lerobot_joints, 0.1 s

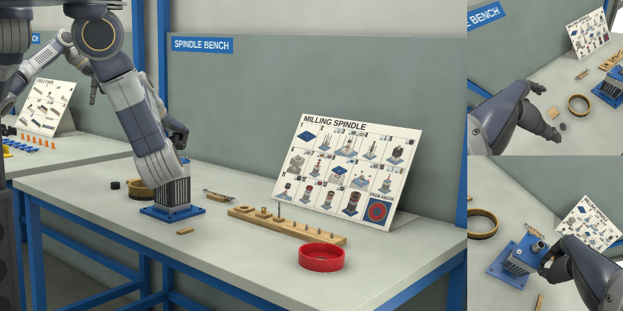R joints 29 24 -80 112 -6 -93 53, 413 -32 1029, 1 0 -100, 100 -1 1, 0, tips 15 35 124, 16 55 126, 7 45 63, -10 43 56, -22 42 51. L joints 75 51 -51 92 75 -91 -9, 463 351 1150, -9 -33 -94, -97 26 0, 96, tips 15 8 124, 24 -102 126, 6 -102 125, -10 -40 66, -21 -40 59. Torso joints 751. Base. Camera -550 -1220 1382, 70 68 -22, 70 -71 1
{"right_j1.pos": 29.2, "right_j2.pos": 24.0, "right_j3.pos": -79.8, "right_j4.pos": 112.1, "right_j5.pos": -6.4, "right_j6.pos": -93.1, "right_j7.pos": 53.4, "right_grip.pos": 0, "right_thumb_x.pos": 15.4, "right_thumb_y.pos": 35.3, "right_thumb_z.pos": 124.4, "right_index_x.pos": 16.1, "right_index_y.pos": 55.3, "right_index_z.pos": 125.7, "right_middle_x.pos": 6.6, "right_middle_y.pos": 45.2, "right_middle_z.pos": 62.7, "right_ring_x.pos": -9.8, "right_ring_y.pos": 42.8, "right_ring_z.pos": 56.2, "right_little_x.pos": -21.9, "right_little_y.pos": 41.8, "right_little_z.pos": 51.1, "left_j1.pos": 74.5, "left_j2.pos": 51.4, "left_j3.pos": -50.8, "left_j4.pos": 92.1, "left_j5.pos": 75.0, "left_j6.pos": -91.1, "left_j7.pos": -9.2, "left_grip.pos": 99, "left_thumb_x.pos": 15.4, "left_thumb_y.pos": 8.2, "left_thumb_z.pos": 124.3, "left_index_x.pos": 23.8, "left_index_y.pos": -102.2, "left_index_z.pos": 125.5, "left_middle_x.pos": 6.2, "left_middle_y.pos": -102.4, "left_middle_z.pos": 125.4, "left_ring_x.pos": -9.8, "left_ring_y.pos": -40.1, "left_ring_z.pos": 66.2, "left_little_x.pos": -21.2, "left_little_y.pos": -39.6, "left_little_z.pos": 59.3, "t1.pos": 751.3, "forward.pos": 0.0, "left.pos": 0.0, "turn_left.pos": 0.0}

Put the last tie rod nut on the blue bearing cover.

{"right_j1.pos": 29.7, "right_j2.pos": 23.7, "right_j3.pos": -80.2, "right_j4.pos": 111.9, "right_j5.pos": -6.6, "right_j6.pos": -92.6, "right_j7.pos": 53.3, "right_grip.pos": 0, "right_thumb_x.pos": 15.9, "right_thumb_y.pos": 45.7, "right_thumb_z.pos": 121.3, "right_index_x.pos": 17.9, "right_index_y.pos": 44.1, "right_index_z.pos": 121.7, "right_middle_x.pos": 6.6, "right_middle_y.pos": 45.2, "right_middle_z.pos": 62.7, "right_ring_x.pos": -9.9, "right_ring_y.pos": 42.2, "right_ring_z.pos": 56.4, "right_little_x.pos": -21.6, "right_little_y.pos": 41.8, "right_little_z.pos": 51.1, "left_j1.pos": 74.5, "left_j2.pos": 51.4, "left_j3.pos": -50.8, "left_j4.pos": 92.1, "left_j5.pos": 75.0, "left_j6.pos": -91.1, "left_j7.pos": -9.2, "left_grip.pos": 99, "left_thumb_x.pos": 15.4, "left_thumb_y.pos": 8.3, "left_thumb_z.pos": 124.3, "left_index_x.pos": 23.7, "left_index_y.pos": -101.6, "left_index_z.pos": 125.3, "left_middle_x.pos": 6.1, "left_middle_y.pos": -103.1, "left_middle_z.pos": 125.3, "left_ring_x.pos": -9.9, "left_ring_y.pos": -40.6, "left_ring_z.pos": 65.6, "left_little_x.pos": -21.8, "left_little_y.pos": -39.7, "left_little_z.pos": 58.8, "t1.pos": 751.3, "forward.pos": 0.2, "left.pos": 0.0, "turn_left.pos": 0.0}
